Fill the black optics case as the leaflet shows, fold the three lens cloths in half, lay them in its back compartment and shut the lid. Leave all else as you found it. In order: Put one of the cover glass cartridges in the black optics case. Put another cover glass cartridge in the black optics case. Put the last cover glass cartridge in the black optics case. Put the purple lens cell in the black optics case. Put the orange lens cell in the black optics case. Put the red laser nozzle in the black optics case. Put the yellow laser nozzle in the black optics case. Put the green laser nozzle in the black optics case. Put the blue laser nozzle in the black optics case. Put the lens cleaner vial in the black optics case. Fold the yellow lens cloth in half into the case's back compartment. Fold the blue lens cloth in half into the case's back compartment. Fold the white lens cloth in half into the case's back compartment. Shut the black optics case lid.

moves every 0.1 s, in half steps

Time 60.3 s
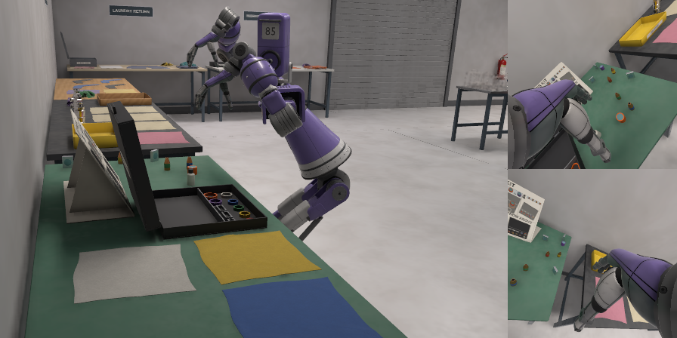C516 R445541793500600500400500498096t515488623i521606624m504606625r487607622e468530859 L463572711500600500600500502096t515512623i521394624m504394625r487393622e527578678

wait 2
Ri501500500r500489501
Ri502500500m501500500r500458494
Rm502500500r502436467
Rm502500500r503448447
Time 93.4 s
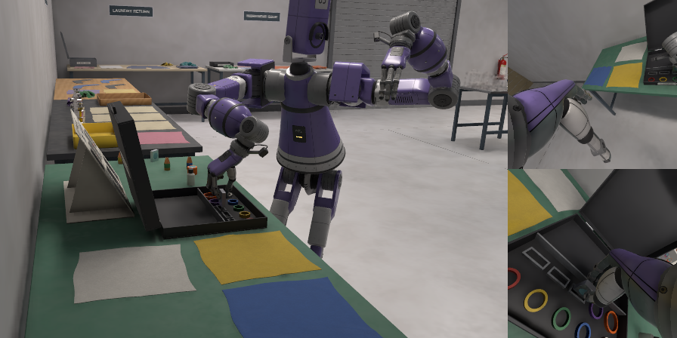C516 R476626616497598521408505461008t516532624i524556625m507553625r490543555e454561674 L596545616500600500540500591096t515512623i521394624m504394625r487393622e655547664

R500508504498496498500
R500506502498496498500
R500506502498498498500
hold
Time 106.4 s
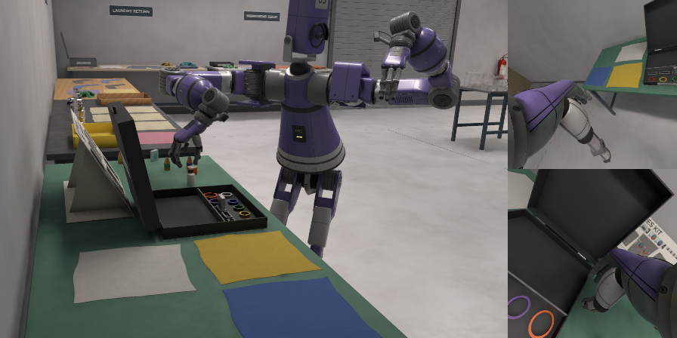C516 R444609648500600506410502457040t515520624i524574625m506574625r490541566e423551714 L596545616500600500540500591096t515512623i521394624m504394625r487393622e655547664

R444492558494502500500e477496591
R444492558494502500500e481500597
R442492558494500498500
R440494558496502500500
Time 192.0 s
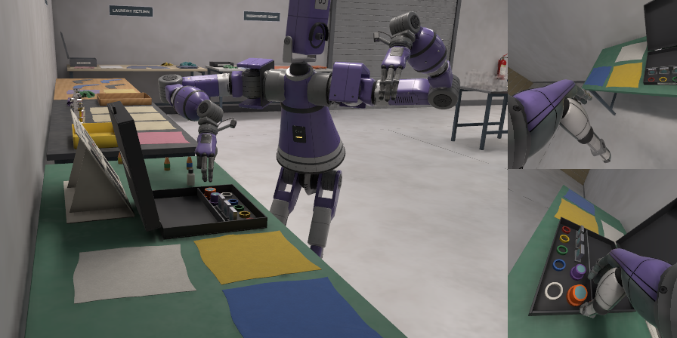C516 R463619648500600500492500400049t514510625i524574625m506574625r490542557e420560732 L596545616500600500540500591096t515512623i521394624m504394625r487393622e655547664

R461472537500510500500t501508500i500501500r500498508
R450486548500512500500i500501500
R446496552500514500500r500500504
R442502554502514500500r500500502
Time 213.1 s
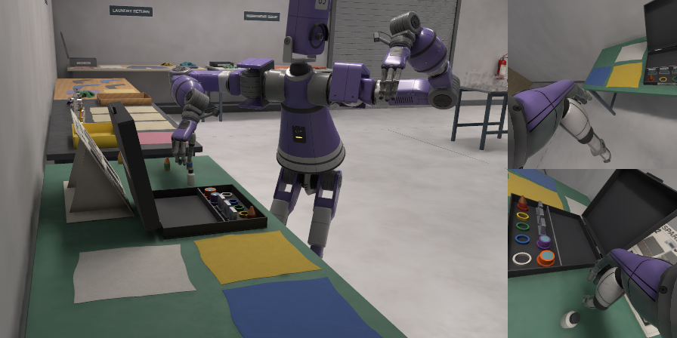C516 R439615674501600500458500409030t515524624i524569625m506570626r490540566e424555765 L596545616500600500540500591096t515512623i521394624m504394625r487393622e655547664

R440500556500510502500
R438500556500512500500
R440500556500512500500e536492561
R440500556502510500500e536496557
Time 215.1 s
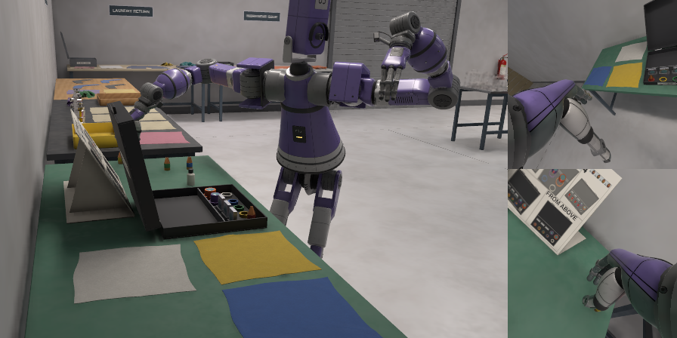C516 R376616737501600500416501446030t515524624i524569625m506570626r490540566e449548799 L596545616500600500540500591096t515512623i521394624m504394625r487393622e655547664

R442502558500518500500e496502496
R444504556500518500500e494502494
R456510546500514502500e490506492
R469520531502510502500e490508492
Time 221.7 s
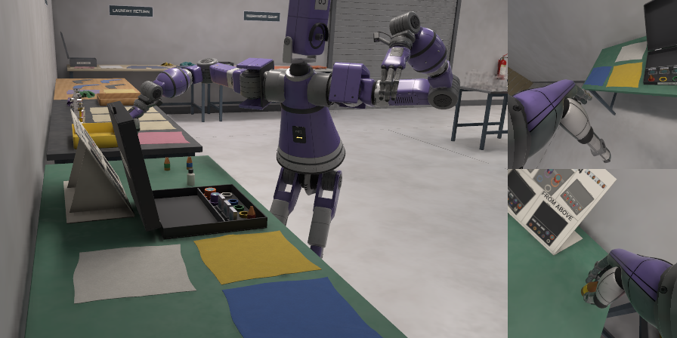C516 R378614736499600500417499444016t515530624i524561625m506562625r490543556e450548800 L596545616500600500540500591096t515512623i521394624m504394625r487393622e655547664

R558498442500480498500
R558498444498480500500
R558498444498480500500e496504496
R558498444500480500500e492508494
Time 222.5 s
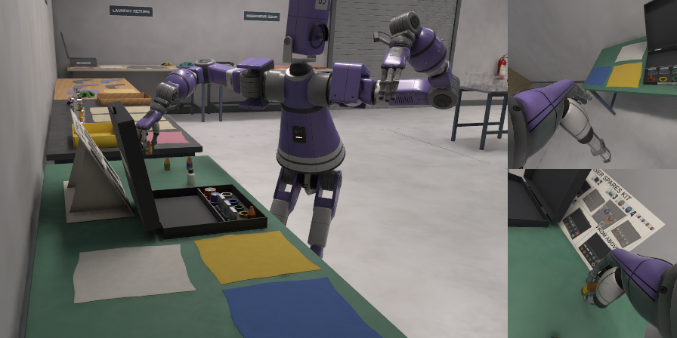C516 R402614711499600500437500422016t515530624i524561625m506562625r490543556e446548797 L596545616500600500540500591096t515512623i521394624m504394625r487393622e655547664

R558496444500480498500
R558498444500480498500
R556498444500482500500e473512475
R558498444498484500500e473516473
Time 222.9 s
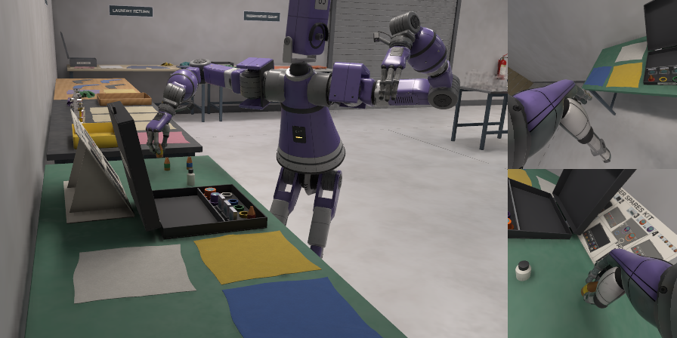C516 R415613699500600500449500414016t515530624i524561625m506562625r490543556e441549792 L596545616500600500540500591096t515512623i521394624m504394625r487393622e655547664

R558498444498486500500
R558500444500488500500
R558500444500490500500
R558502444500492498500
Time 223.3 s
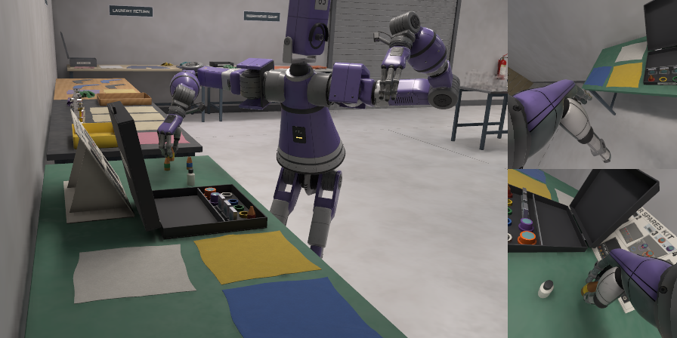C516 R427613687499600500457499410016t515530624i524561625m506562625r490543556e434551784 L596545616500600500540500591096t515512623i521394624m504394625r487393622e655547664

R558502446500492498500
R560502446500492500500
R558500446500492500500
R558500446500492500500
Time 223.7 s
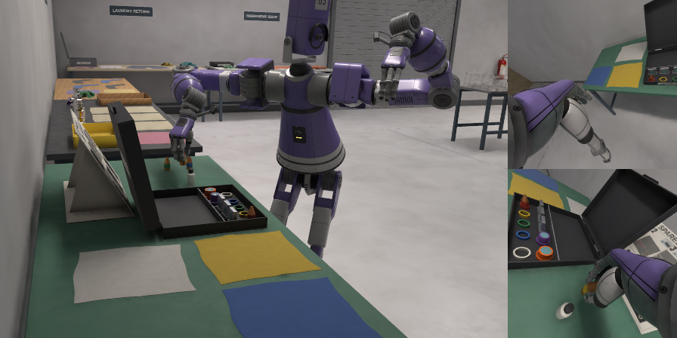C516 R440613675500600500462500407016t515530624i524561625m506562625r490543556e426554770 L596545616500600500540500591096t515512623i521394624m504394625r487393622e655547664

R558500446500492500500
R560502444500492500500
R558502444500492500500e481512409
R558500444498492500500e487506408
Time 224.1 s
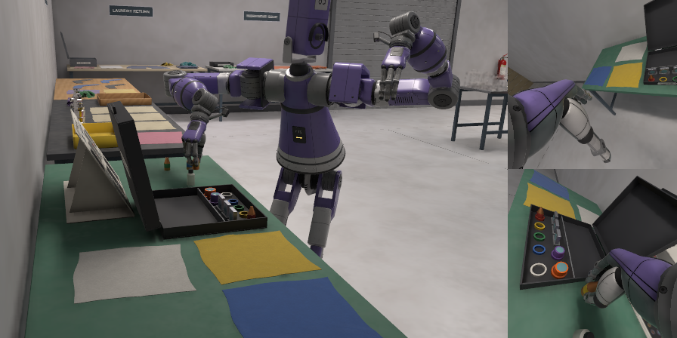C516 R453614664500600500468500405016t515530624i524561625m506562625r490543556e420558751 L596545616500600500540500591096t515512623i521394624m504394625r487393622e655547664

R558500446498492500500
R560502446500492500500
R560502446500492500500
R558500446500492500500
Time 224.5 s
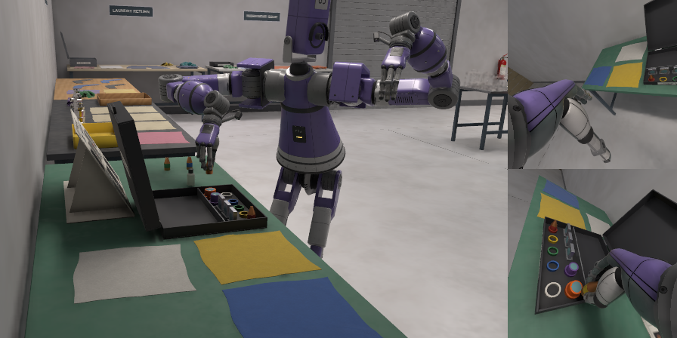C516 R465614652500600500473500404016t515530624i524561625m506562625r490543556e420560731 L596545616500600500540500591096t515512623i521394624m504394625r487393622e655547664

R558500444500492500500e515506409
R558500444500492500500e519504413
R554502442498494500500e525506417
R550502438498496500500e529506421
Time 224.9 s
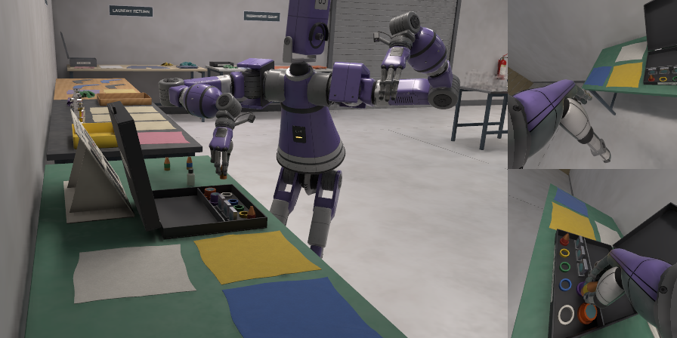C516 R477614640500600500478500402016t515530624i524561625m506562625r490543556e424562713 L596545616500600500540500591096t515512623i521394624m504394625r487393622e655547664

R544504434e531506425
R540504431500498500500e535506429
R535506429e538506435
R533504429e538504441
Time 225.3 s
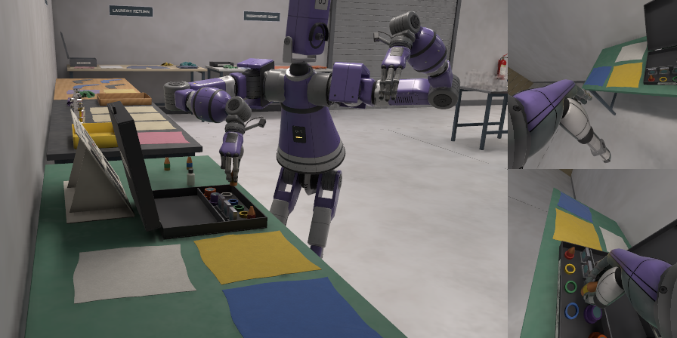C516 R486615625500600500480500402016t515530624i524561625m506562625r490543556e432563697 L596545616500600500540500591096t515512623i521394624m504394625r487393622e655547664

R533508427e542506440
R531508429
R528518439
R520532453
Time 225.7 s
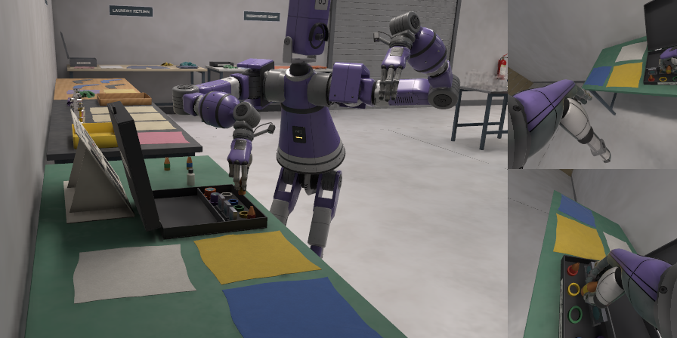C516 R493618610500600500480500402016t515530624i524561625m506562625r490543556e441564685 L596545616500600500540500591096t515512623i521394624m504394625r487393622e655547664

R511546474
R506550488
R502542494
R500530496
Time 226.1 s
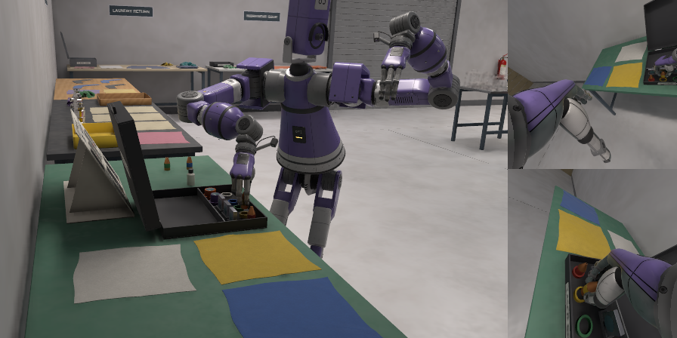C516 R494627606500600500480500402016t515530624i524561625m506562625r490543556e445570683 L596545616500600500540500591096t515512623i521394624m504394625r487393622e655547664

R500516500
hold
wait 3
R500500500
R500502500
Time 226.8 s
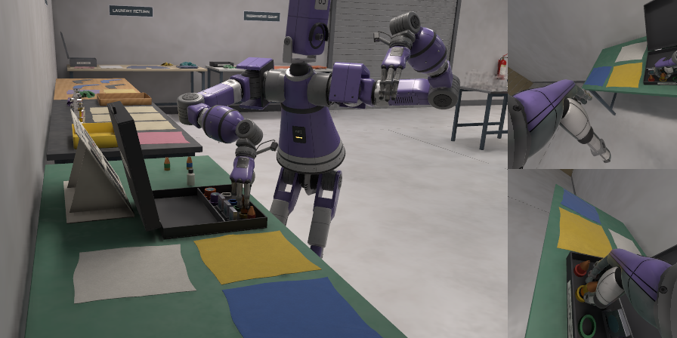C516 R494629606500600500480500402016t515530624i524561625m506562625r490543556e445571683 L596545616500600500540500591096t515512623i521394624m504394625r487393622e655547664

R500504500e500494500
R500504500
R500502500
hold
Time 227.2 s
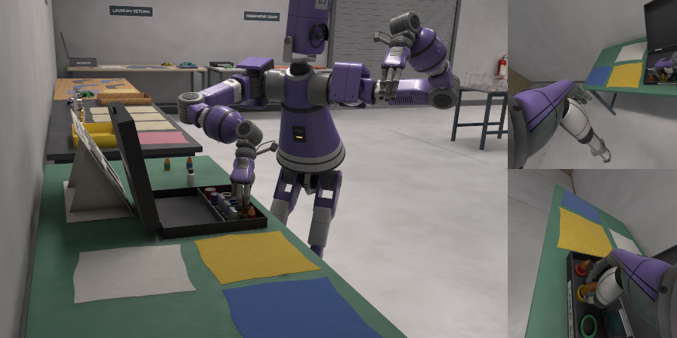C516 R494630606500600500480500402016t515530624i524561625m506562625r490543556e445571683 L596545616500600500540500591096t515512623i521394624m504394625r487393622e655547664

R500502500
hold
hold
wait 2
R502500502
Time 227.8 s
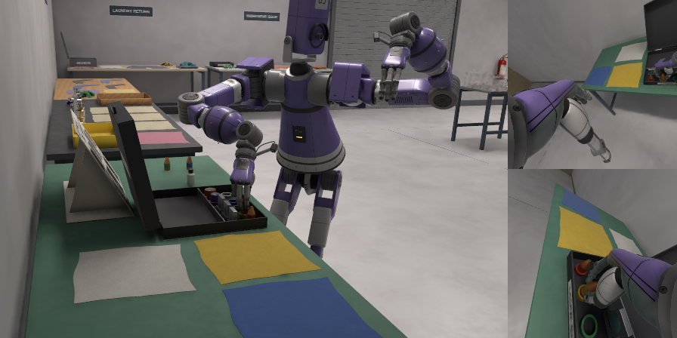C516 R494630606500600500480500402016t515530624i524561625m506562625r490543556e445571683 L596545616500600500540500591096t515512623i521394624m504394625r487393622e655547664

R502502502
R500504500
R500506500
R500508500
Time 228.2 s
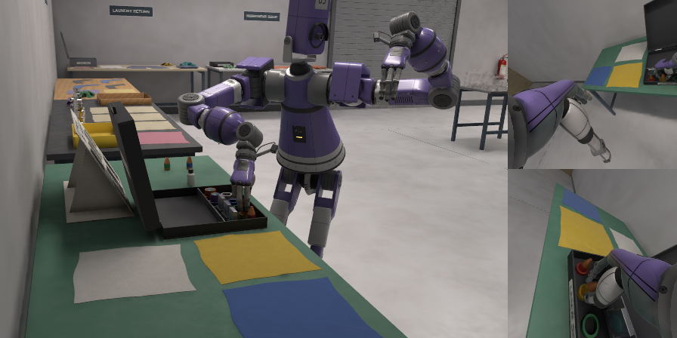C516 R495631606500600500480500402016t515530624i524561625m506562625r490543556e445571683 L596545616500600500540500591096t515512623i521394624m504394625r487393622e655547664

R500508500
R500508500
R500508500
R500508500
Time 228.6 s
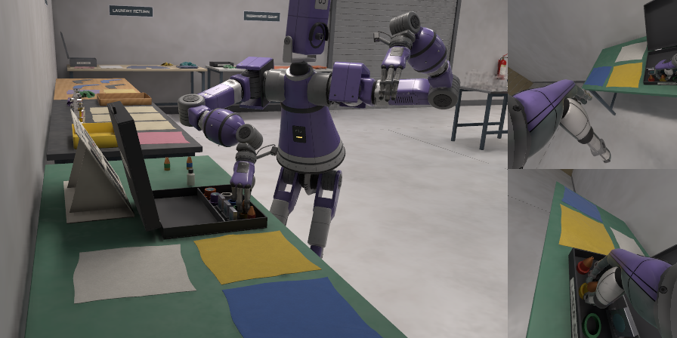C516 R495633606500600500480499402016t515530624i524561625m506562625r490543556e446572683 L596545616500600500540500591096t515512623i521394624m504394625r487393622e655547664

R500500500
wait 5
Rt500512497i498494499m500494498
Rt500505499i499498499m500498499
Rt500499500i500501500m500501500
Rt500499500
Rt500498500i501502500m500502500
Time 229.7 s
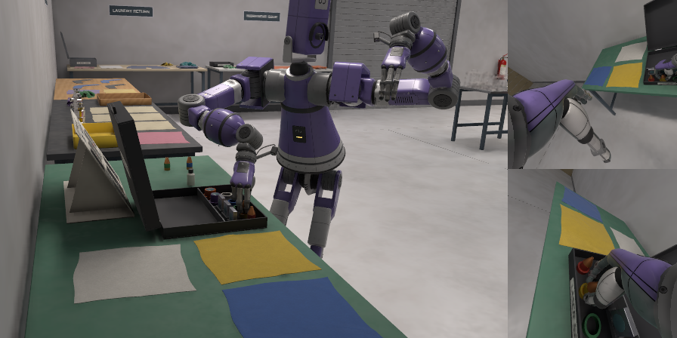C516 R495633606500600500480500402020t515528624i524563625m506564626r490543556e446573683 L596545616500600500540500591096t515512623i521394624m504394625r487393622e655547664

Rt500498500i500502500m500502500
Rt500496500i500505500m500505500
Rt500496500i500505500m500505500r500498505
Rt500498500i500504500r500497506
Rr500498507
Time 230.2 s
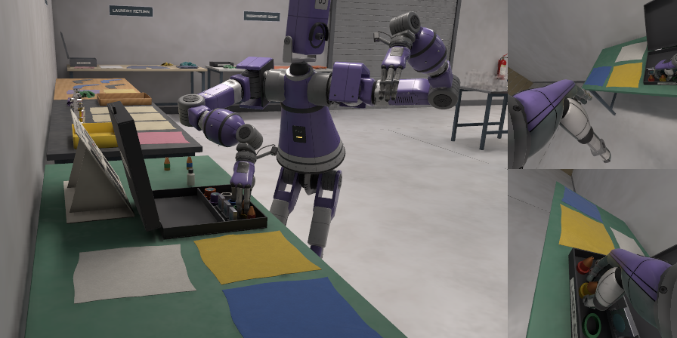C516 R495633606500600500480500402029t515524624i524568625m506569626r490541560e446573683 L596545616500600500540500591096t515512623i521394624m504394625r487393622e655547664

Ri499501500r500500505
Rr500500504
hold
hold
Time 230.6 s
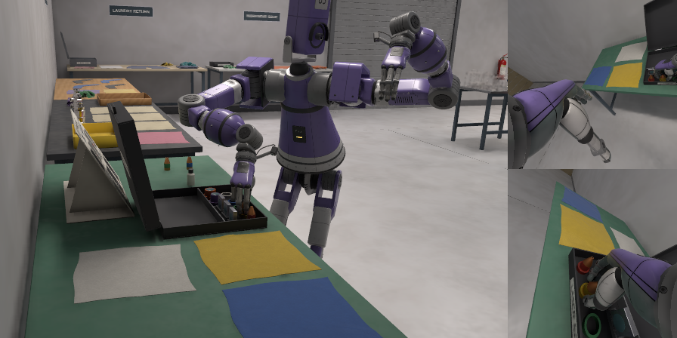C516 R495633606500600500480500402030t515525624i523569625m506569626r490540566e446573683 L596545616500600500540500591096t515512623i521394624m504394625r487393622e655547664

R500488500
R500476500
R500460500
R500448500
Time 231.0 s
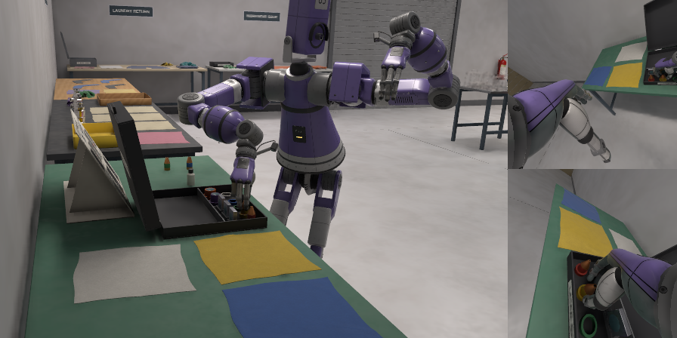C516 R495628606500600500480500402030t515525624i523569625m506569626r490540566e445571683 L596545616500600500540500591096t515512623i521394624m504394625r487393622e655547664

R496438504
R493442514e482464509
R483454531
R476470547
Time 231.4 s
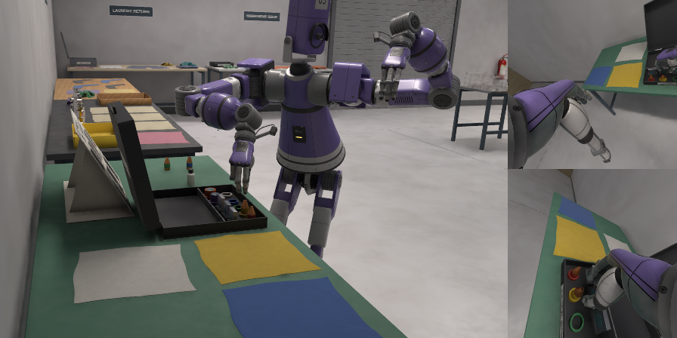C516 R493617610500600499480499402030t515525624i523569625m506570626r490540566e441564685 L596545616500600500540500591096t515512623i521394624m504394625r487393622e655547664

R468486561
R462496567
R461500571
R463500571
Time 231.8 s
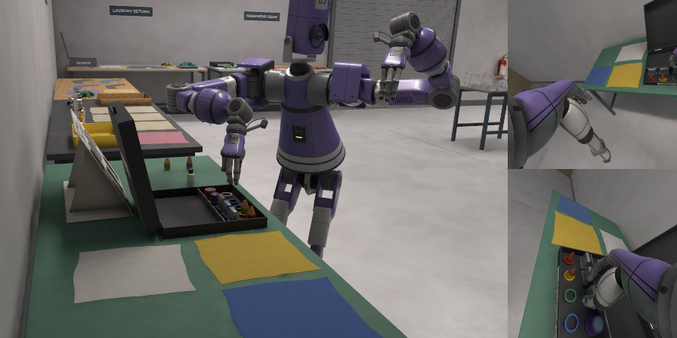C516 R485615623500600499480499402030t515525624i523569625m506570626r490540566e432563697 L596545616500600500540500591096t515512623i521394624m504394625r487393622e655547664

R462500569e460492569
R460500567e465488571
R456500566e469488575
R452502564
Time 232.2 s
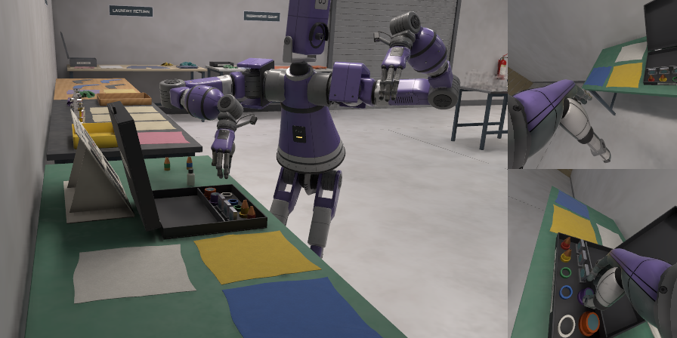C516 R477615638500600499480499402030t515525624i523569625m506570626r490540566e424562713 L596545616500600500540500591096t515512623i521394624m504394625r487393622e655547664

R448500560
R444500558
R444500554
R442500554
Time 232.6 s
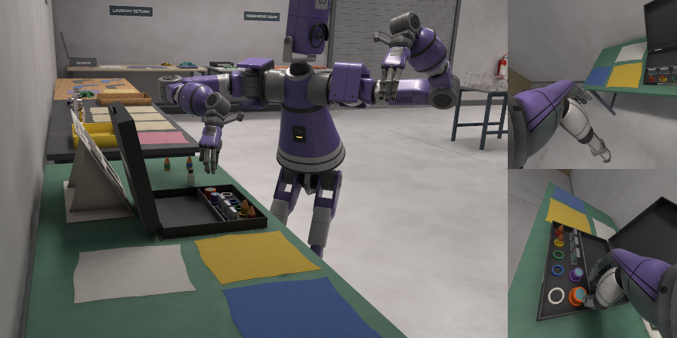C516 R465615651500600499480499402030t515525624i523569625m506570626r490540566e420560732 L596545616500600500540500591096t515512623i521394624m504394625r487393622e655547664

R440500556
R442500556
R442500558
R444500556
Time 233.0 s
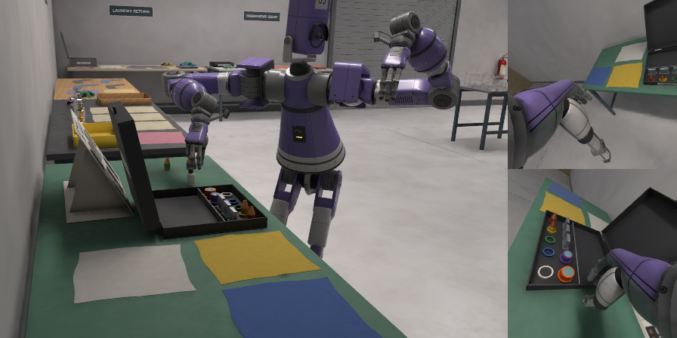C516 R452614663500600499480499402030t515525624i523569625m506570626r490540566e421557753 L596545616500600500540500591096t515512623i521394624m504394625r487393622e655547664

R442500556
R442500554
R442500556
R444502556e533488571
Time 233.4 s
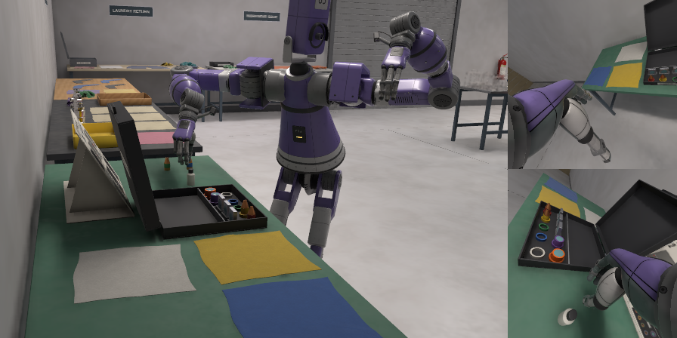C516 R440614675500600500480499402030t515525624i523569625m506570626r490540566e426553771 L596545616500600500540500591096t515512623i521394624m504394625r487393622e655547664

R446502560e538492569
R452500562
R460502567
R467502573500502500500
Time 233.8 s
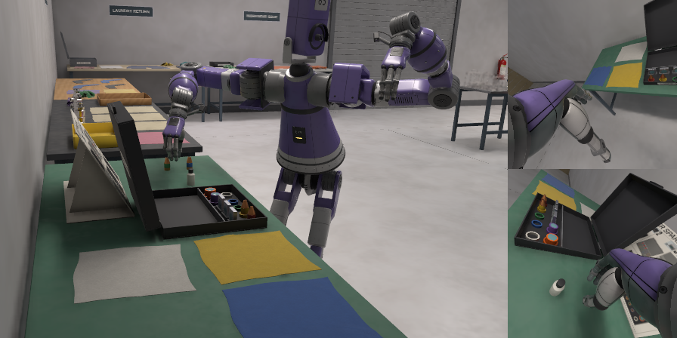C516 R430615688500600499480499402030t515525624i523569625m506570626r490540566e435551785 L596545616500600500540500591096t515512623i521394624m504394625r487393622e655547664

R473504575e550482556
R473504577502504500500e554486558
R473504577e554486550
R473506577502502498500e554486546
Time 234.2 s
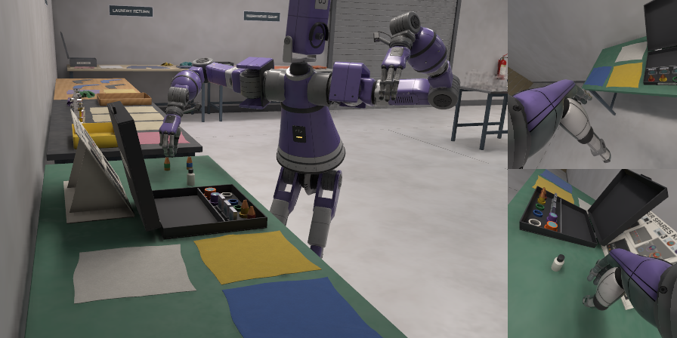C516 R424616704500600500478500402030t515525624i523569625m506570626r490540566e447547797 L596545616500600500540500591096t515512623i521394624m504394625r487393622e655547664

R473502577500502500500e556488542
R473502575500502500500e553494538
R473502575500502500500e549502530
R475506571502502500500e545508528
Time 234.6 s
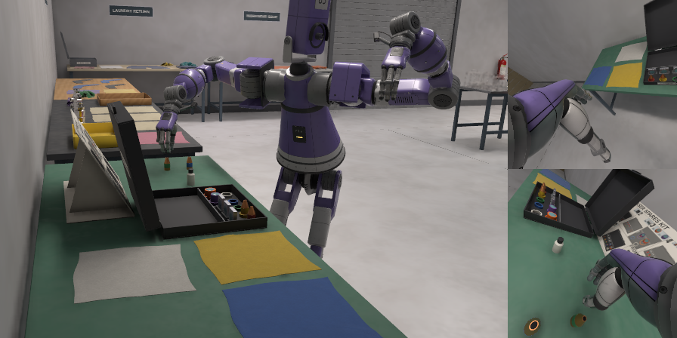C516 R418616721500600499476499403030t515525624i523569625m506570626r490540566e458546805 L596545616500600500540500591096t515512623i521394624m504394625r487393622e655547664

R480514557502502500500
R485522539
R493526518
R498524506
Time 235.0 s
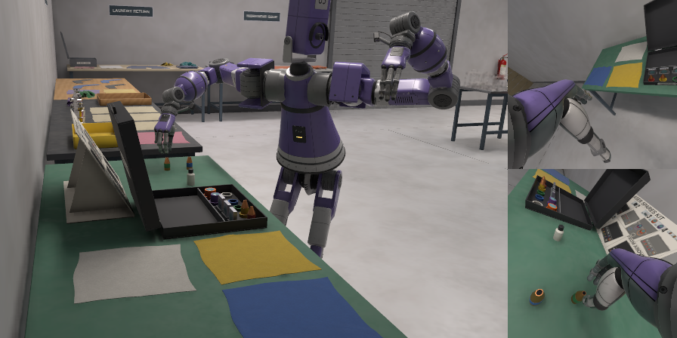C516 R415620730500600500475500403030t515525624i523569625m506570626r490540566e462548808 L596545616500600500540500591096t515512623i521394624m504394625r487393622e655547664

R500516500
hold
hold
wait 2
R500502500t500494500i500505500m500505500
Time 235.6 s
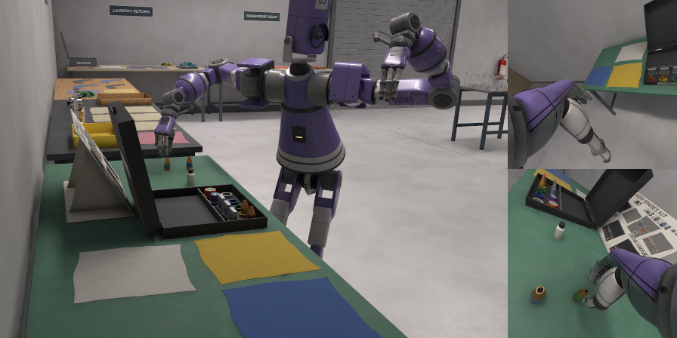C516 R415622730500600500475500403030t515525624i523569625m506570626r490540566e462549808 L596545616500600500540500591096t515512623i521394624m504394625r487393622e655547664

R500508500i500506500m500506500
R500514500500502500500
R500518500
R500522500
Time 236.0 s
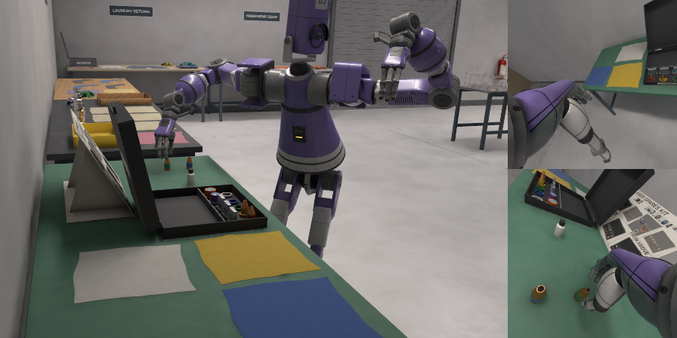C516 R415625730500600500475500403041t515519624i523575625m506575626r490540566e461549807 L596545616500600500540500591096t515512623i521394624m504394625r487393622e655547664

R500524500
R500526500
R500526500
R500524500
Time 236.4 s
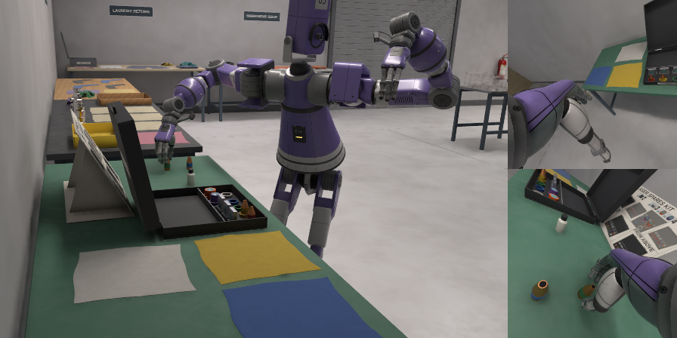C516 R415630730500600500475500403041t515519624i523575625m506575626r490540566e459550806 L596545616500600500540500591096t515512623i521394624m504394625r487393622e655547664

R500520500
R500514498
R500510500
hold
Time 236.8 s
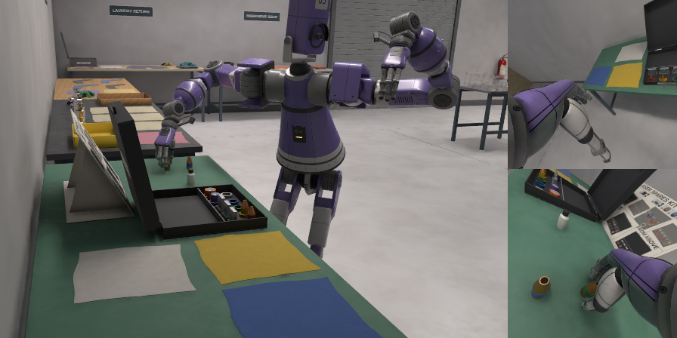C516 R415633730500600500475500403041t515519624i523575625m506575626r490540566e458551806 L596545616500600500540500591096t515512623i521394624m504394625r487393622e655547664

hold
R500500500
hold
Rt500504500i500497500m500497500
Rt500507500i500495500m500494500
hold
Rt500505500i500495500m500494500
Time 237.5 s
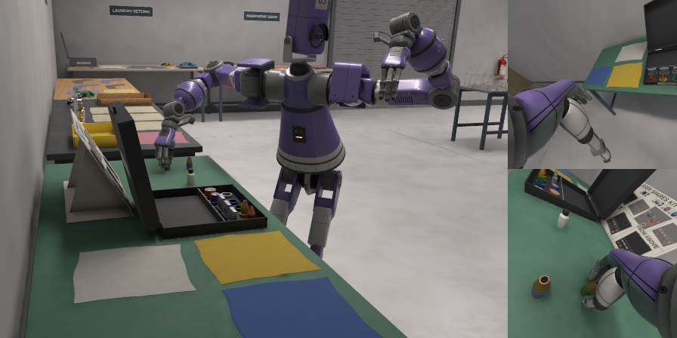C516 R415634730500600500475500403031t515524624i523571625m506571626r490540566e458551806 L596545616500600500540500591096t515512623i521394624m504394625r487393622e655547664

Rt500504500i500495500m500494500
Rt500504500i500495500m500494500
Rt500504500i500495500m500494500
Rt500505500i500495500m500494500
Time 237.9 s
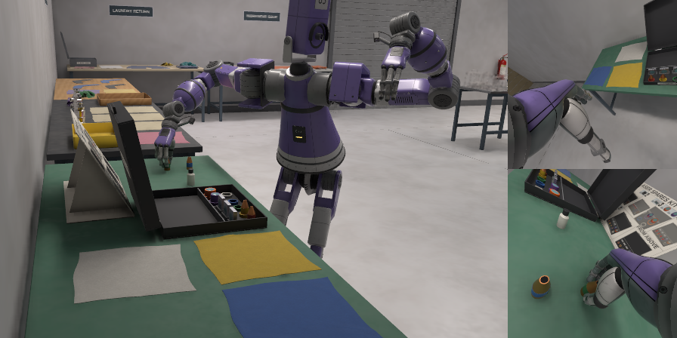C516 R415634730500600500475500403021t515529625i523565625m506564626r490540566e458551806 L596545616500600500540500591096t515512623i521394624m504394625r487393622e655547664

Rt500499500i500495500m501494500
Rt500499500i500497500m500499499
Rt500507498i500498499m500497498
Rt501515496i499498498m500496497r500500497
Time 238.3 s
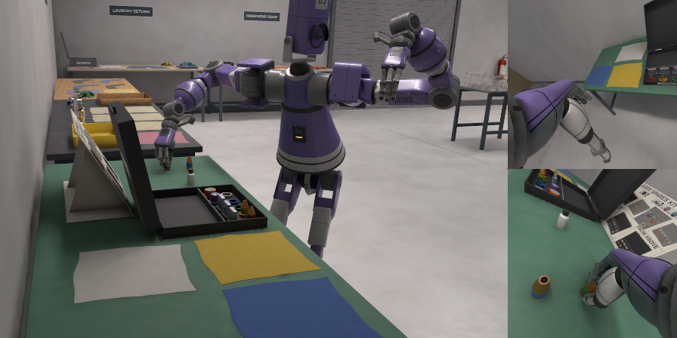C516 R415634730500600500475500403019t515527625i524562626m506562626r490540566e458551806 L596545616500600500540500591096t515512623i521394624m504394625r487393622e655547664

Rt501518495i499495498m500493497
Rt501514496m500493497r500500497
Rt501512497r500500497
Rr500500497
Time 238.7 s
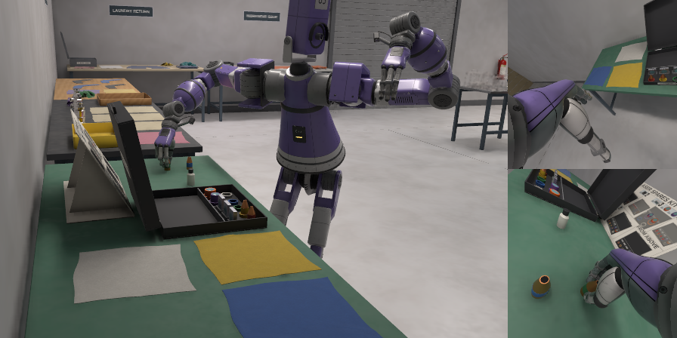C516 R415634730500600500475500403017t515531624i524563625m506562626r490540562e458551806 L596545616500600500540500591096t515512623i521394624m504394625r487393622e655547664

hold
Rt501513496r500501497
hold
hold
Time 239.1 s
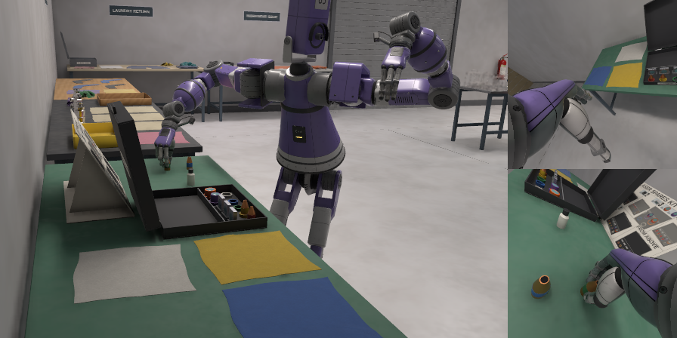C516 R415634730500600500475500403017t515531624i524563625m506562626r490541559e458551806 L596545616500600500540500591096t515512623i521394624m504394625r487393622e655547664

Rr500501498
hold
hold
R500488500r500501499
R500476500
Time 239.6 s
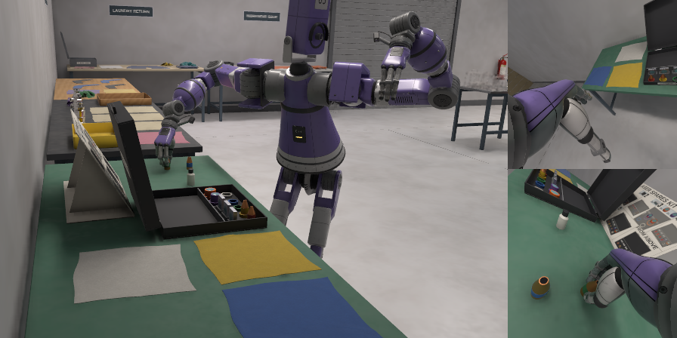C516 R415632730500600500475500403017t515531624i524563625m506562626r490542556e458551806 L596545616500600500540500591096t515512623i521394624m504394625r487393622e655547664

R500460500
R502448498e518492509
R504438494
R505438486
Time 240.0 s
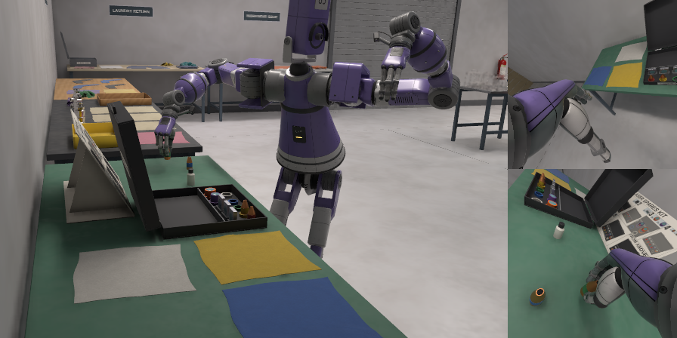C516 R415621729500600500474500403017t515531624i524563625m506562626r490543556e461548808 L596545616500600500540500591096t515512623i521394624m504394625r487393622e655547664

R511452470
R516466453
R522482437498498500500
R525492427498496500500
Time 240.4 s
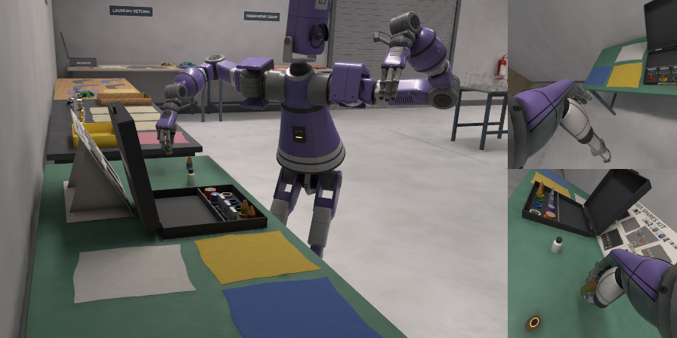C516 R419614718500600500475500403017t515531624i524563625m506562626r490543556e458544805 L596545616500600500540500591096t515512623i521394624m504394625r487393622e655547664

R527496421e447504466
R525496423500498500500
R527496423500498500500
R529496423500496500500
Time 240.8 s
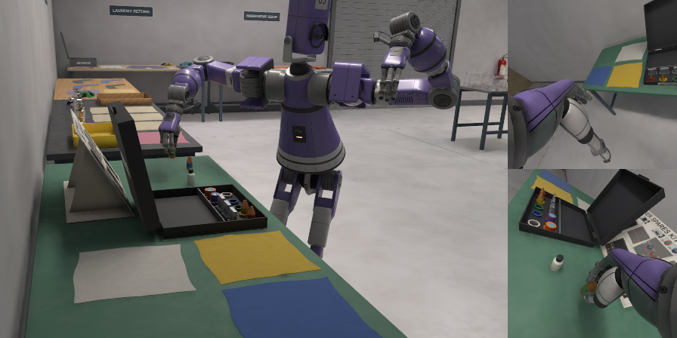C516 R425614701500600500477500403017t515531624i524563625m506562626r490543556e446545796 L596545616500600500540500591096t515512623i521394624m504394625r487393622e655547664

R527496425
R527496425498498500500
R531496427498498500500
R538498431
